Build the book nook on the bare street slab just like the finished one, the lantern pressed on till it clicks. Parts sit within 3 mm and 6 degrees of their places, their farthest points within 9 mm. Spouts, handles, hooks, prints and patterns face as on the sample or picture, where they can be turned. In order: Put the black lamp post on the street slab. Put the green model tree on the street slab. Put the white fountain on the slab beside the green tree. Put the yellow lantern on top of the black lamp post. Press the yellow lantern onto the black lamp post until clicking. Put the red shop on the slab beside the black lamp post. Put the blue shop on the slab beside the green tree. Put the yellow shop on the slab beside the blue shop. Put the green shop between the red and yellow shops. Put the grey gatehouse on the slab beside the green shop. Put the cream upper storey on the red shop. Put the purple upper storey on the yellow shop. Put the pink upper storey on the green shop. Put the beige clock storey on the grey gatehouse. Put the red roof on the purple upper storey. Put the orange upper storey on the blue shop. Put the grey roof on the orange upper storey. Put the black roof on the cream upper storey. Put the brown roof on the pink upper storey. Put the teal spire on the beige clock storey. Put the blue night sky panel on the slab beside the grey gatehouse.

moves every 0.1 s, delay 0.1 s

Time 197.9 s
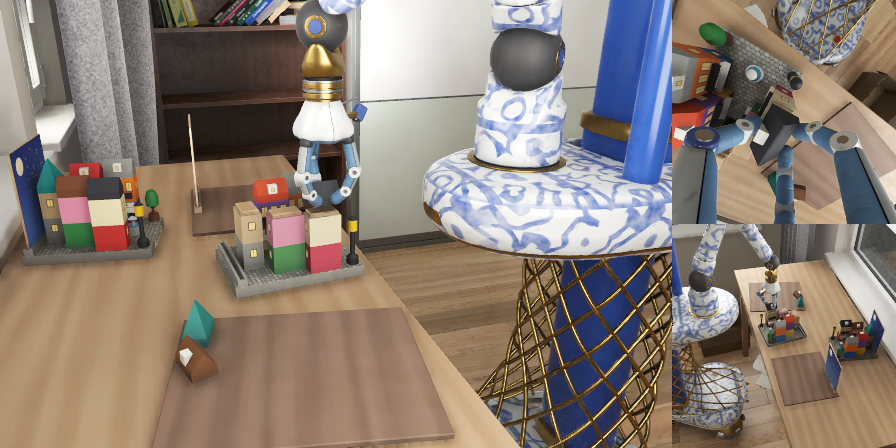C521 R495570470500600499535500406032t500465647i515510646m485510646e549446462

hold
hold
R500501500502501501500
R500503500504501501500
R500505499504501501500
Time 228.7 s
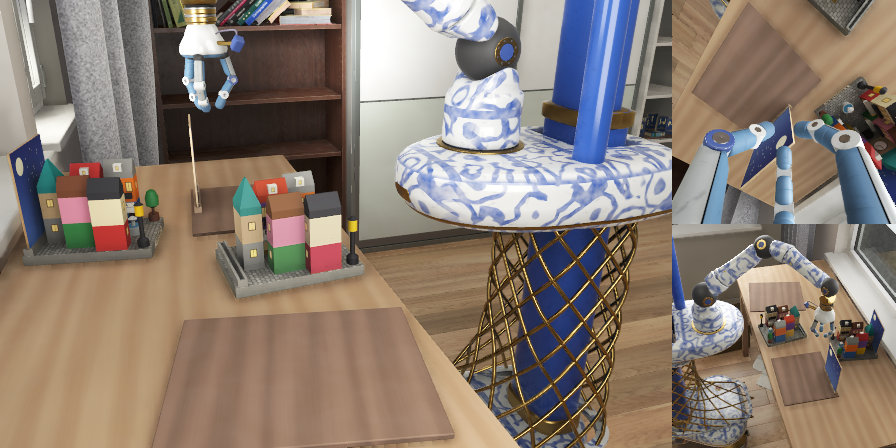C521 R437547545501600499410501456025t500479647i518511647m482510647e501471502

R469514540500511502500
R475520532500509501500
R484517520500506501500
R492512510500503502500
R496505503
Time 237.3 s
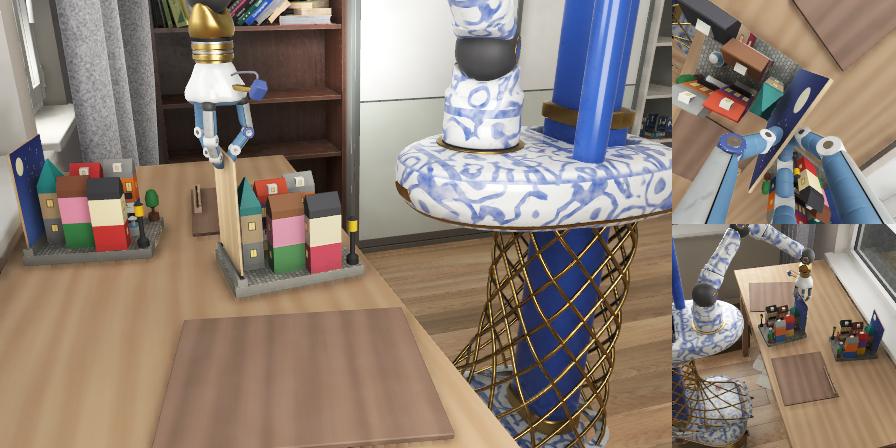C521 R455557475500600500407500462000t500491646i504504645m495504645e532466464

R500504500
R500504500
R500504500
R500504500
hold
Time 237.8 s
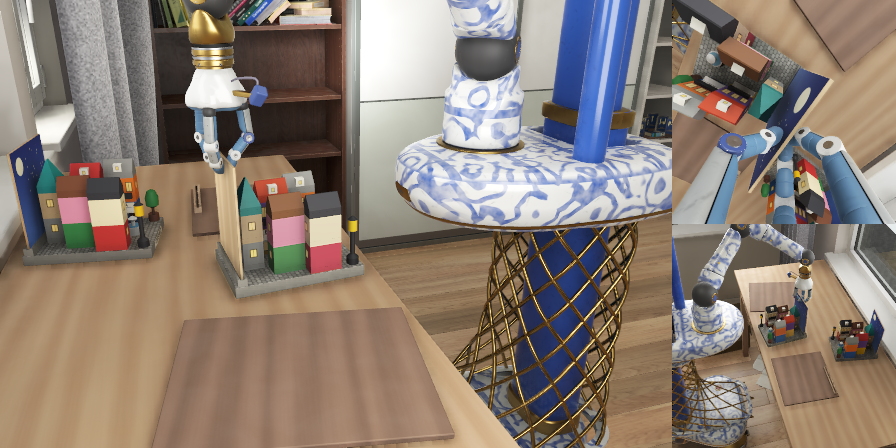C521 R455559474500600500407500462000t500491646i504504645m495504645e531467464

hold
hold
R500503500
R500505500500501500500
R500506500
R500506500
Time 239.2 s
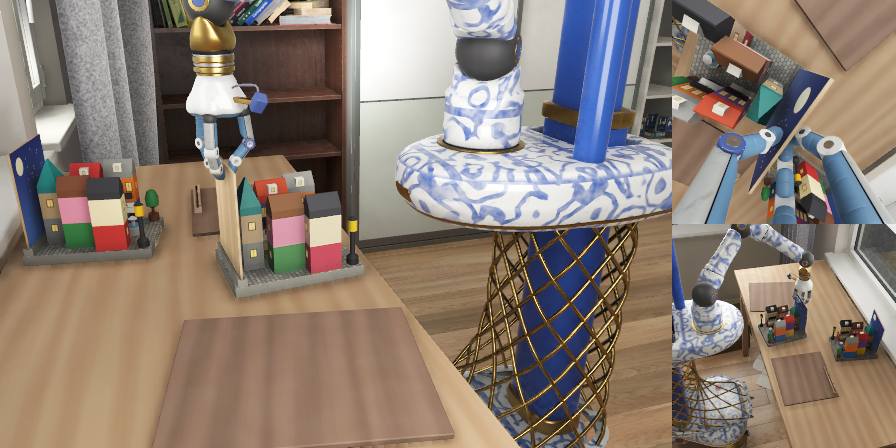C521 R455561474500600500407500463000t500490646i505505646m494505645e530468464

Rt500499499i501500499m499500499
Rt500498499i501501499m499501499
Rt500491500i510505500m492504500
Rt500488501i511505501m490504501
Rt500492501
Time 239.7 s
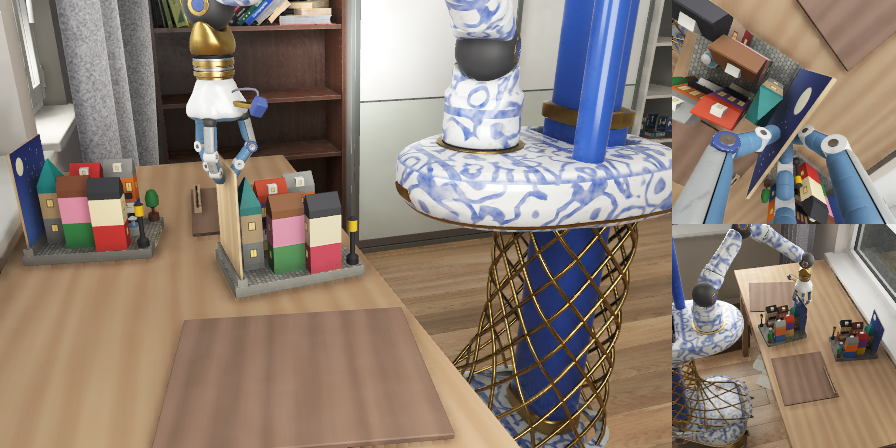C521 R455563474500600500407500463006t500487645i508506645m492507645e530468463

Rt500498501i505502501m495502501
Rm497501501
hold
Ri501500500
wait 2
R500497500t500495500i505502500m495503500
R500492500t500489500i509505500m490506500
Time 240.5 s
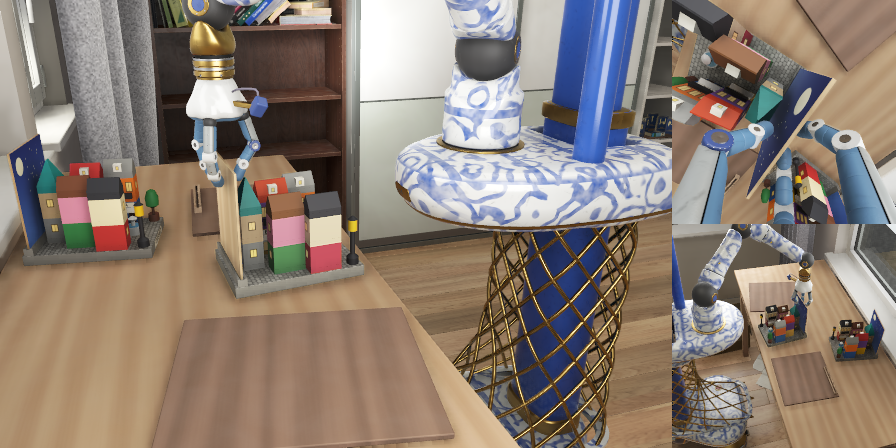C521 R455563474500600500407500463027t500478647i519511647m481511647e530468463

R500482500t500485500i513508500m487508500e505495502
R500472500t500487500i512507500m488507500e507492504
R500466501e508489506
R500465501e507488508
R504473502e508490506
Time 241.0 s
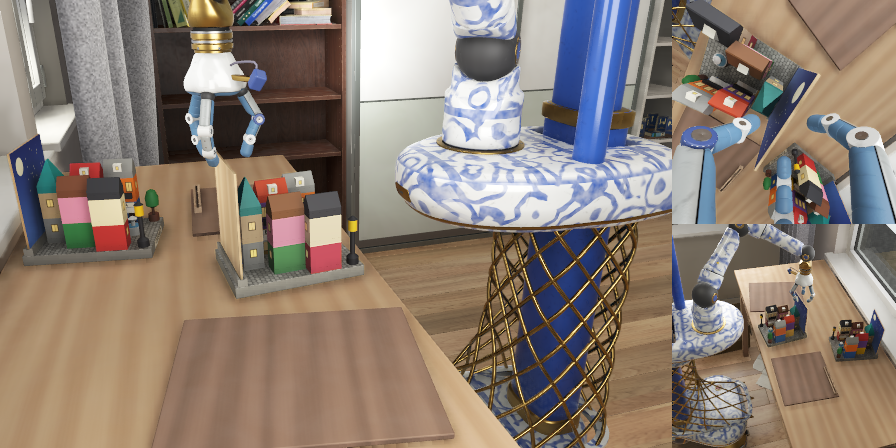C521 R455551474500600500407500463061t500461647i533519647m467519647e533464465

R509481504
R520486508
R529486512
R535486514
R538486515e534479515
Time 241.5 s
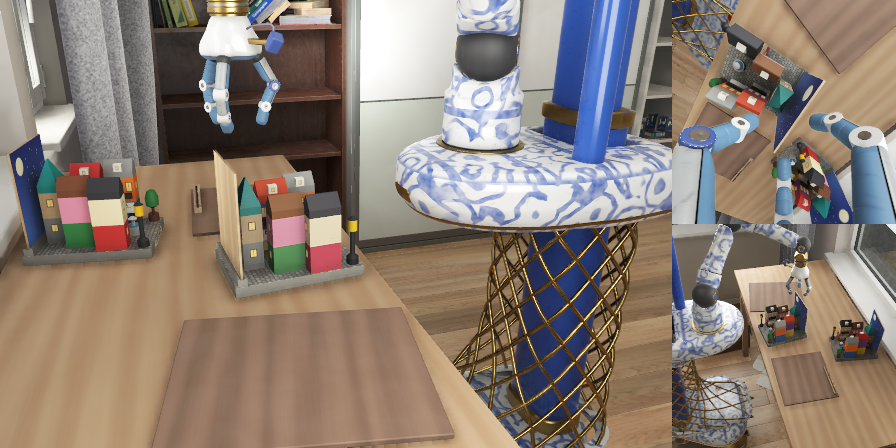C521 R462541477499600500407499463064t500460647i534520647m465520647e542456470

R536487514e532482515
R530488512
R519492508
R510496505
hold
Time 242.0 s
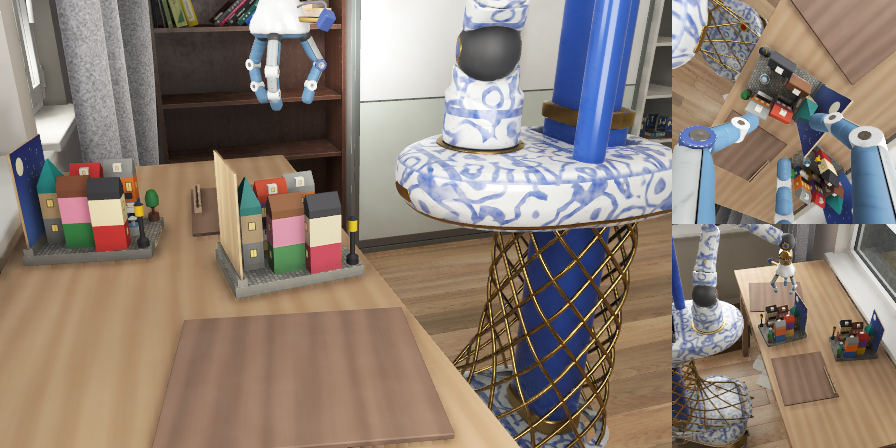C521 R479534484499600499407499463064t500460647i534520647m465520647e558447479

R501500500
hold
hold
hold
hold
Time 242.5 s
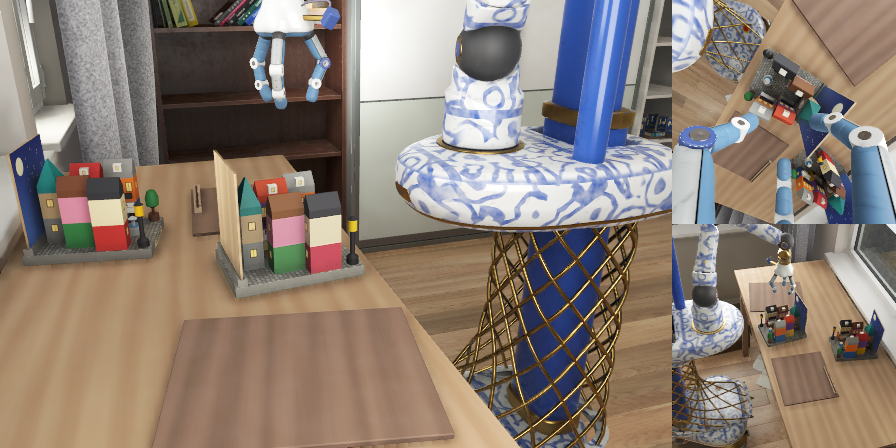C521 R481534484500600500407500463064t500460647i534520647m465520647e559446479

hold
hold
hold
hold
hold
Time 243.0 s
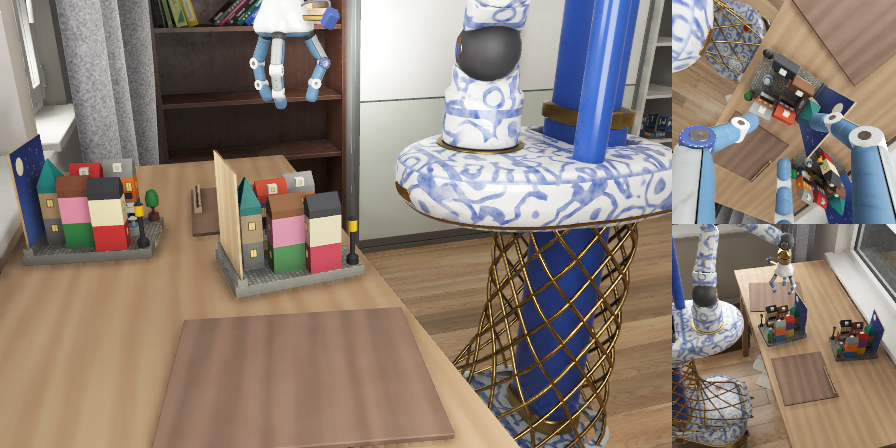C521 R481534484500600500407500463064t500460647i534520647m465520647e559446479

done
